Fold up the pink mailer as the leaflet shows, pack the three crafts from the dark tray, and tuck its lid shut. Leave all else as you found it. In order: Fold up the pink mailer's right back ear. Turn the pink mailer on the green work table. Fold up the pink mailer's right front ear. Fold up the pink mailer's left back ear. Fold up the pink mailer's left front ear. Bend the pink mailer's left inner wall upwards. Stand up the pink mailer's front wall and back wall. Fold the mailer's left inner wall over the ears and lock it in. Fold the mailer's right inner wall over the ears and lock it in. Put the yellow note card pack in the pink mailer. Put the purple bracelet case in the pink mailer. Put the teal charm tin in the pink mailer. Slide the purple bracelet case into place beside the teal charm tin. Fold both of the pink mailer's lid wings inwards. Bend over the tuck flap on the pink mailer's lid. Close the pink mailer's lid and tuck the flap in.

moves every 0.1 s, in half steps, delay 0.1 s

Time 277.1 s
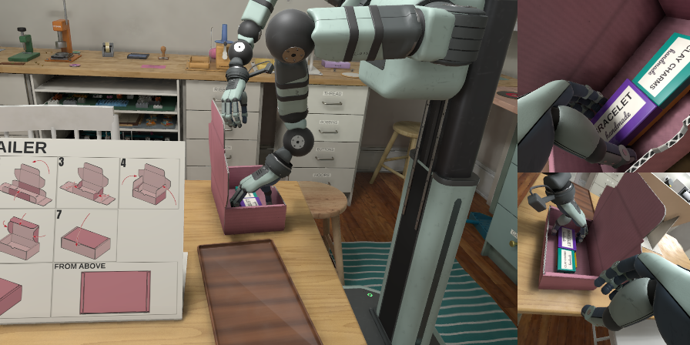C524 R495588537524597490458500409027t513520604i518559605m503559605r489559602e520482588 L505622477500600500597500523067t513501605i518421606m504422606r489421602e519519450

hold
hold
Li499500500
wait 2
R493492489495476507500t500496500i500504500m500504500r500504500 L502460500t500497500i500502500m500503500r500503500
R484484477489452513500t500492500i500508500m500507500r500508500 L500424500500504502500t500494500i500506500m500507500r500507500
R479480472487444517500t500491500i500509500m500508500r500509500 L498418502500526504500t500491500i500509500m500510500r500510500
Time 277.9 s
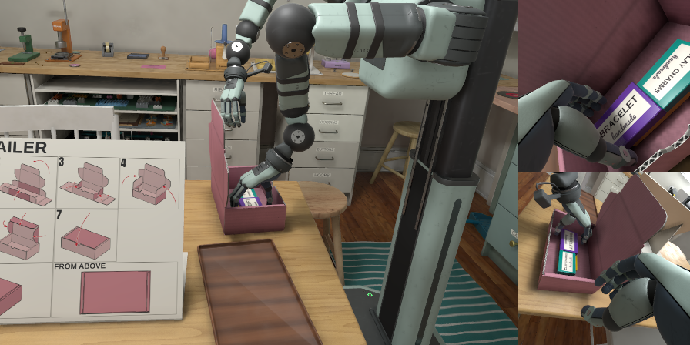C524 R494587535522597490469497405031t513518604i518561605m503561605r489561602e519482587 L505617477500600500597500523067t513501605i517420606m504421605r489421602e519517450

R482482474487444517500 L496432504501550506500t500491500i500510500m500505500r500505500
R482482475489444517500 L496442502501562508500t500496500i500503500m500505500r500505500
R482484477489446515500 L498444498501562508500t500497500i500503500m500504500e541442398
R482484479489448515500 L500444496503562508500i500501500m500501500e553454391
R482484483489448515500 L499444494503562508500t500501500i500499500m500501500e559466396
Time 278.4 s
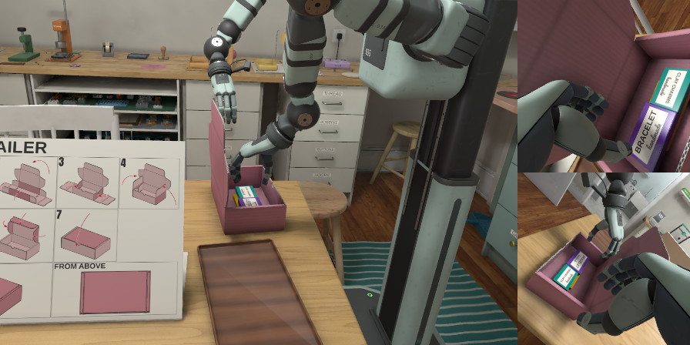C524 R488582529513598488521485403046t512510604i518569605m503568605r489569602e515487581 L503600477495600500597505477049t513492605i517430606m504430606r490430602e524497433

R481484486487446515500 L499446490503564510500t500498500i500502500m500501500
R479484486487444517500 L501446484503566510500t500496500m500502500
R477486488489444517500 L502450478501566510500t500501500i500499500m500501500
R477486488489444517500 L502454474501568510500t500500499i500501500
R475488490487444515500 L503458470501568508500
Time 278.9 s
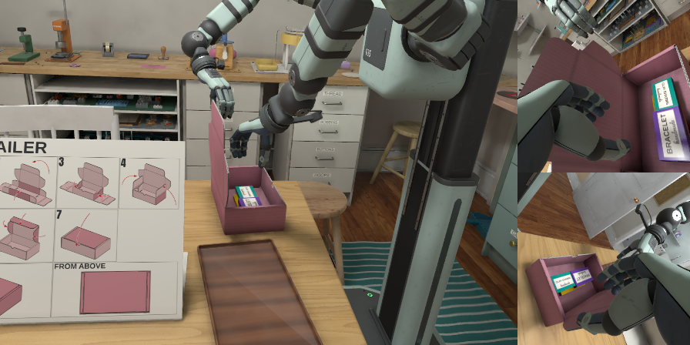C524 R481578524506598483567483428046t512510604i518569605m503568605r489569602e511494574 L503587474489599507568512427047t513490605i517430606m504432606r489431602e541489411

R475488492487444515500 L501460464501566508500t500499500
R482492496491460511500 L500466460501566508500
L498472458501566508500
R502498502500498502500 L494476456501566508500
L490480455501566508500
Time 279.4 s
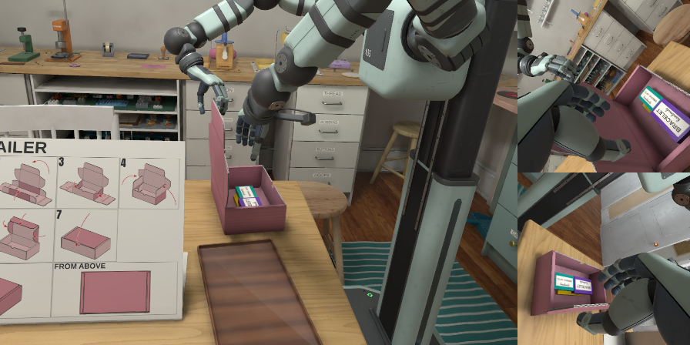C524 R477577522504597477588485456046t512510604i518569605m503568605r489569602e508505569 L502578463487598514513516402045t513490605i517432606m504432606r489431602e550484405

L484488455501566508500
L478494456501568508500
L472498458501568506500
L469502463499564506500
L478502476499546506500
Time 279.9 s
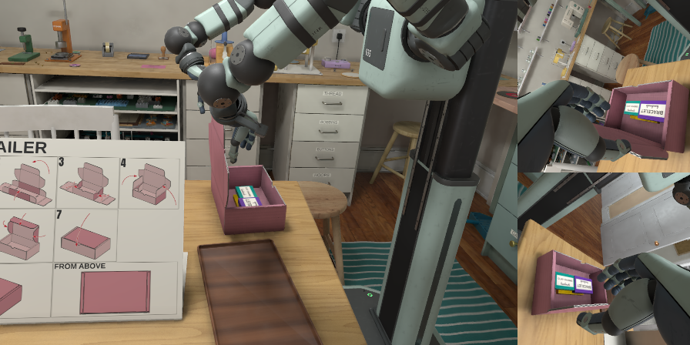C524 R476577522504597477588486455046t512510604i518569605m503568605r489569602e508504569 L496575452491597522454515413045t513490605i517432606m504432606r489431602e542485412

L493500491500522502500
L504500500500504500500
L504498502
hold
hold
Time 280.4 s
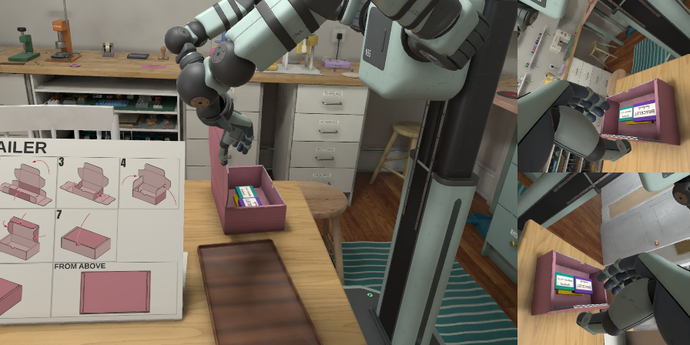C524 R477576522504597477588486455046t512510604i518569605m503568605r489569602e508504569 L494576449493597522441514421045t513490605i517432606m504432606r489431602e537488416

hold
R506498501 L502500504
hold
L502498502
hold
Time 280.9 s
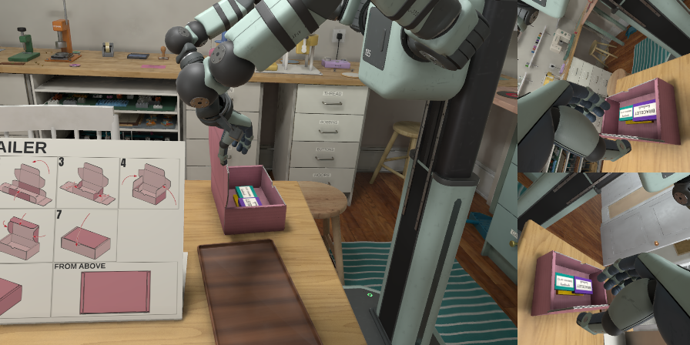C524 R477576522504597477588486455046t512510604i518569605m503568605r489569602e508503569 L494576450493597522441514420045t513490605i517432606m504432606r489431602e537488416

hold
R507516487 L501516516500498504500
R514534473 L501534530499496506500
R514546473 L501548530499494506500
R509546483500504502500 L502548520499490506500
R509532491498526502500 L503530512500474502500
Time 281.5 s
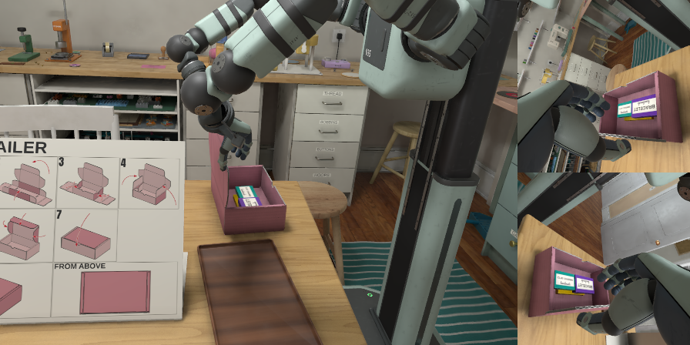C524 R478582518504597477588486455046t512510604i518569605m503568605r489569602e508507565 L493582454489597521443512419045t513490605i517432606m504432606r489431602e534491418

R513510491498552502500 L507506511502456496500e523508462
R525496492498576502500e516418523 L518494517502432496500
R535494491500588502500e524408526 L526496522500414498500
R539496485502592502500e526422522 L529496530500408500500
R538498475502586498500 L521496538500414498500
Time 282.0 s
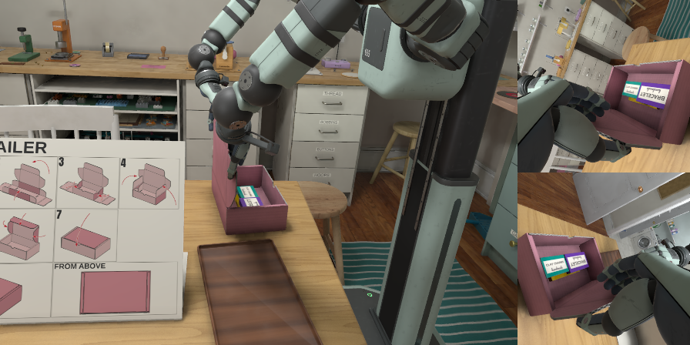C524 R482587516491597478555487418048t511509604i518569605m503568605r490569602e511492568 L496586458482597515487513402047t511491604i517432606m504432606r490431602e543490408

R533500465500568496500t502503501 L512498547500430498500r499500500
R526498458498546498500t503505501 L502498550500454498500t503497500
R518498458498522500500t503504501 L498498548500478500500i500501500m500501500r499501500
R514498459498504500500t502508500i499497500m500499500r500497500 L496498543500496500500t502491500i500504500m500502500r500505500
R510500471t501513499i499494500m501497500r500494500 L497500530t502487499i500506499m500504499
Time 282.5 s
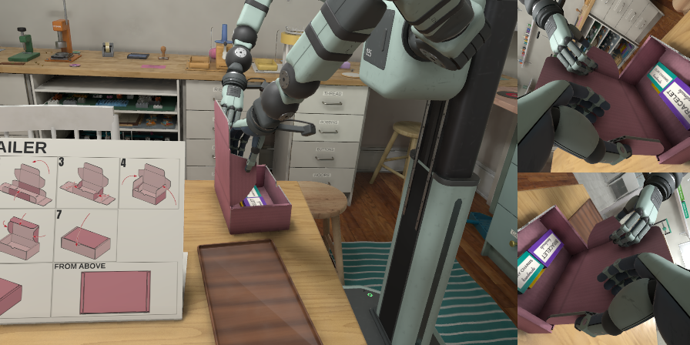C524 R489586508482597486506487401050t512506605i518569605m503568605r489569602e515483567 L499586468478598504539513409049t512494604i517432606m504432606r490432602e545489406

Rt501517498i500492499m501496500 Lt501497500i500498500m500499500r500498500
R499498516500496500500t500501500i500503500m500502500r500503500 L503498488500504502500
R493496539500492500500t500496500i500505500 L509496463500508502500
R484494550500470502500t499493500 L506494449500530502500r500498500
R480488548498444504500t499496500i500502500 L501488446498556504500t500499500
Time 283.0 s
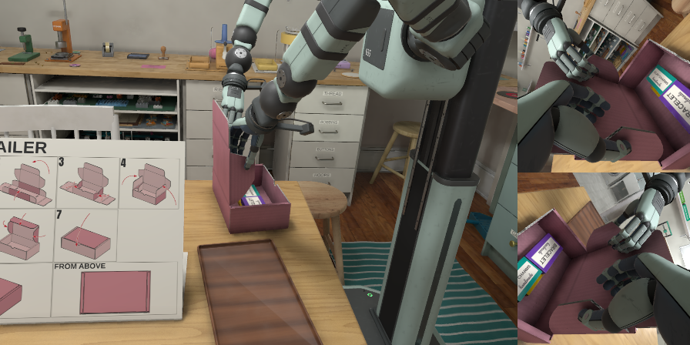C524 R489586508483597486510487401043t513512605i517567605m503568605r490567602e515483567 L498586468478597505535513407046t513491604i517432606m504432606r489432602e545489406

R480466544498446502500 L500466452498556502500
R485444539500468498500t500501500 L503444462500534498500
R481448554504506476500 L503450446508494477500
R468474575509542447500 L503474417516456448500
R457498554511566425500 L484496433520432426500
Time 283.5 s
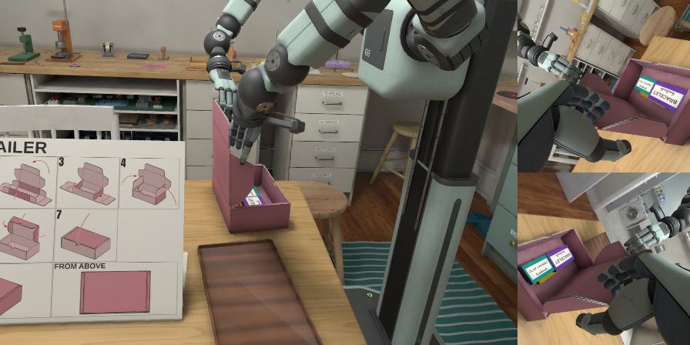C524 R484577520493598481537485408047t512509604i517568605m503569605r490569602e516482574 L499577455485598513507515401046t513490604i517431606m504432606r490431602e552484403

R455510512513576417500 L464510475523424418500
R459516486514580412500 L454516500525422416500
R464518481515578414500 L460518503525422416500
R481512490511554441500 L480512502515446442500
R498502496504524476500 L496502500506476477500
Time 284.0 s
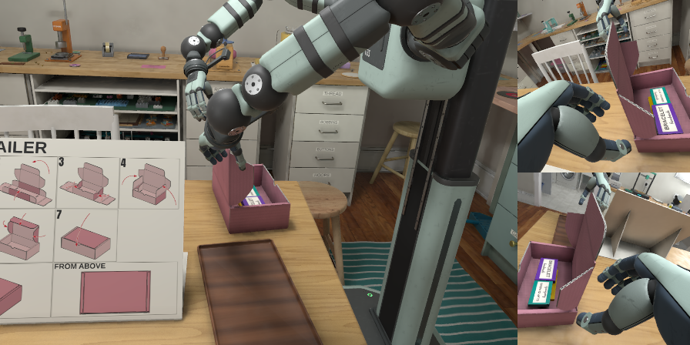C524 R475579524551583478464498407046t512510604i517568605m503569605r490569602e512500584 L492578447536583542574502433046t513490604i517431606m504432606r490431602e550497399

L504496502
hold
hold
hold
hold
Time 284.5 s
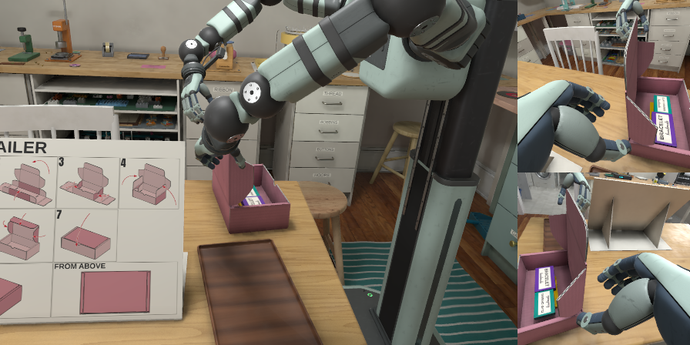C524 R474579523557578474454504411046t512510604i517568605m503569605r490569602e511503584 L492579447539578549580497441046t513490604i517431606m504432606r490431602e550499398

R502498500
hold
hold
R502500502
hold
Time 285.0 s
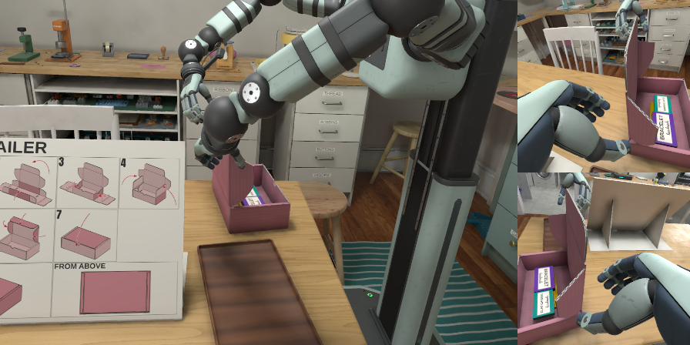C524 R474579523557578474455504411046t512510604i517568605m503569605r490569602e511503584 L492579447539578549580497441046t513490604i517431606m504432606r490431602e550499398

R505504493 L503504512500498498500
R514516475500506496500 L509516535502492498500e496518498
R523532462499510494500 L515530553504486496500
R525546464497510494500 L517544551504482496500
R524544472497514494500 L514544543504478496500
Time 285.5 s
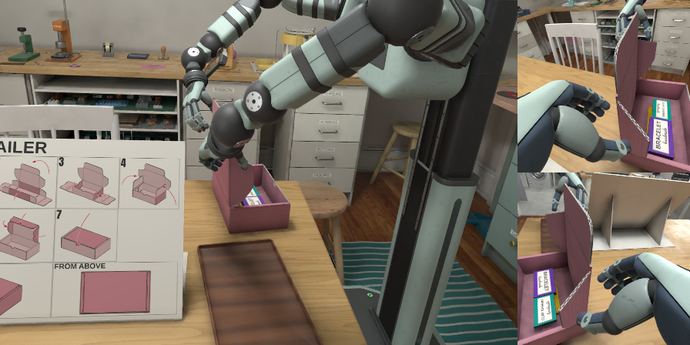C524 R477584517558576471451505413046t512510604i517568605m503569605r490569602e511504582 L493584455538576553584495446046t513490604i517431606m504432606r490431602e550502398

R522524478497524494500 L513524535506470495500
R520506480497532494500 L511506531506464495500
R516498480500534496500 L506498528504464498500
R511498483500526498500e505498516 L502498524502472498500
R505500492500514498500e503504510 L499498514502484498500
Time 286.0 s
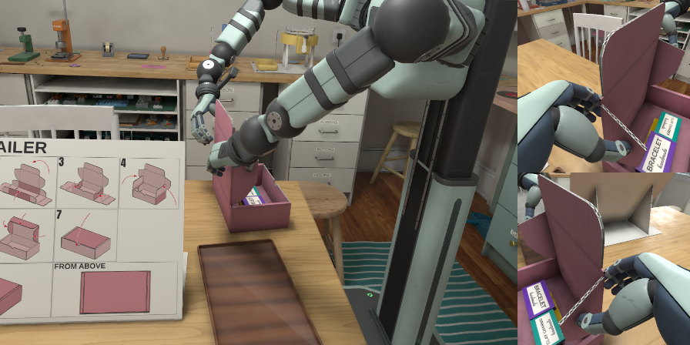C524 R481589510553573457432506427047t511509604i517568605m503569605r490569602e511505584 L495588463524573564596494471047t512491604i517431606m504432606r490431602e552507396

R502500498t502501500
hold
Rt502502500 Lt502498500
Rt502502500 Lt503498500
Rt501501500i500497500m500498500r500497500 Lt502499500i500503500m500503500r500503500
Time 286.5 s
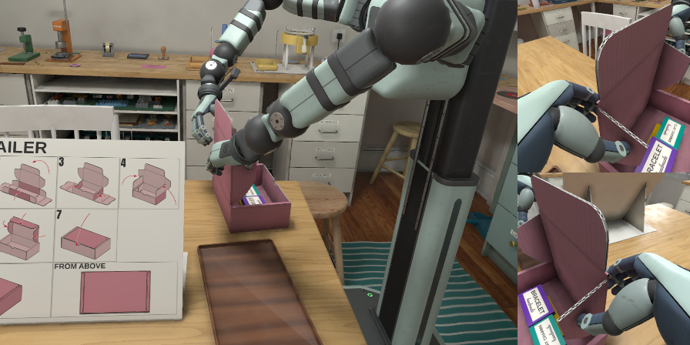C524 R481589510552572455429507429047t512509604i517568605m503569605r490569602e511505586 L494588465522572566597493475047t511491604i517431606m504432606r490431602e552507395

R506498501500502500500t501500500i500495500m500495500r500495500 L504498502500496500500t501500500i500505500m500505500r500505500
R506498499500510500500i500495500r500495500 L504498504500490500500m500506499r500505500
R508498497500522498500i500495500m500495500r500495500 L505498508500480500500i500506499m500506499r500505500
R506498495500530498500i500495500m500496500r500495500 L503498508502472498500i500506500m500505500r500505500
R506498495498532498500i500495500m500496500r500495500 L503498508502468498500i500506500m500504500r500505500
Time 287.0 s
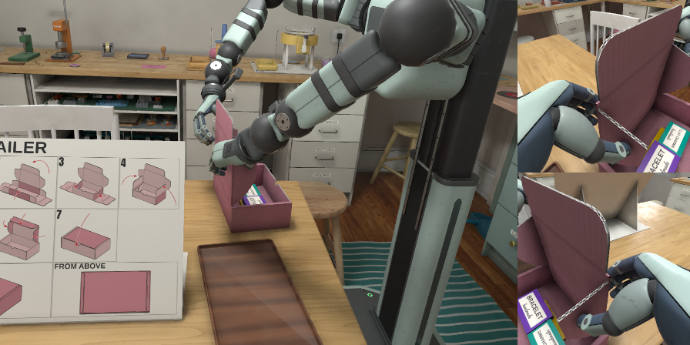C524 R482589509548572450423508437042t511508604i517562605m503563605r490563602e512505587 L494588465515572568599493485041t511492604i517438605m504439605r490437602e554508394

R503498494498530498500i500495500m500496500r500495500 L501500508502468498500i501505500m500504500r500505500
R503500494500528496500i500495500m500496500r500495500 L499500508502470498500i501506500m500505500r500505500
R501500494500528496500i500495500m500496500r500495500 L499498508502472498500i500506500r500505500
R501500494500528496500i500495500m500496500r500495500 L499498508502472498500i500506500m500504500r500505500
R501498494502528498500i500495500m500496500r500495500 L497498506502472498500i500506500m500505500r500505500
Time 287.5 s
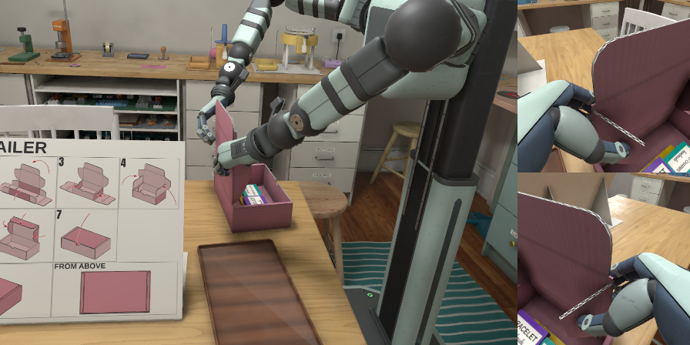C524 R482589507535570438409510460035t510508604i517554605m503557605r490555602e513504590 L493588467498571571599491512033t510492604i518447606m504445605r490445602e555509393

R501498494502528498500i500494500m500496500r500495500 L497498506500472496500i500500499r500505500
R501498494502526496500i500494500m500496500r500495500 L499498506500474496500m500505500r500505500
R502500496501526494500i500494499m500496500r500500499 L499498506500474496500i500498500m500505500r500505500
R500498496501526494500i500494499m500496500r500501500 L498500504501474494500m500505500r500500499
R500498496501526494500i500495500m500495500 L496498504501474492500i500499500m500505500
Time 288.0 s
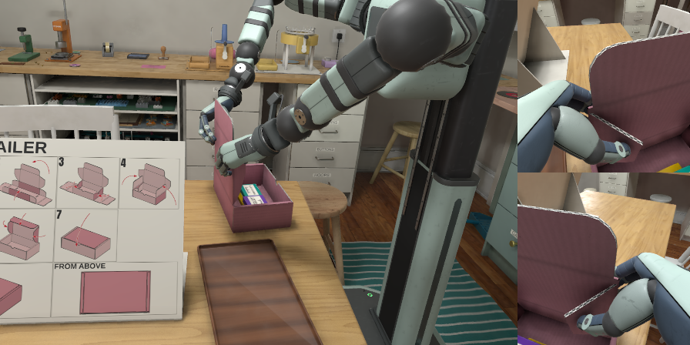C524 R481589506522570432402514483028t510508604i517546605m503551605r489550602e513503590 L492588467483571569593487536029t510492604i518448605m504452605r489451603e553509395

R500498496503522494500i500501500m500495500 L498498504501478492500m500505500r500498500
R502500498502512496500i500501499m500495500 Lt503487499i500505498m500502498r500501500
Rt502509500i500495498m500500499r500498499 Lt503475497i499511497m500504497
Rt503521498i499490496m500498498r500497499 Lt504467492i499515494m500507495r500504499
Rt504530494i499486494m501495497r500496499 Lt503476493i499511496m500509495r501505498
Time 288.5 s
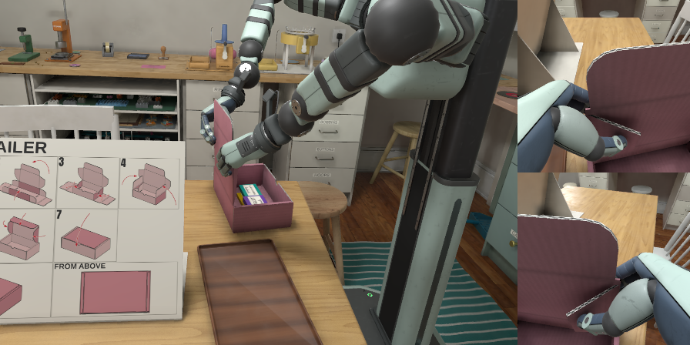C524 R480589505516570431402517495022t511511604i517543605m503547605r489551602e513502588 L491588468478571567587483546012t512479604i517455603m503455605r489450602e549508397

Rt502522495m501494497r501496499 Lt502482494i500509497m501514494r501506498
Rt500507499i500490496m500495500r500499500 Lr501506498
Rt500507498i500488494m500495499r500499500 Lt502482494i499509497m502515494
R502498502t501510497i500486493 Lt502480492i499509497m501515493r500505498
Rt501513496r500499500 Lt502478492i499510497m502515493
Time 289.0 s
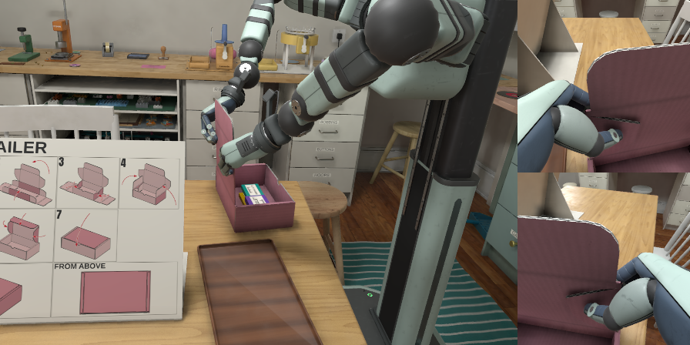C524 R480589505516570431402517495004t511523603i516537604m504542604r490547602e513502588 L491588468478571567587483546003t511475603i516461602m503459605r490454601e549508397

Rt501516496m500495499r500499500 Li501510496m502515492
R502496500m500495498
Ri498489494m500494498r500499500
hold
hold
R502498500500502500500 L498500500
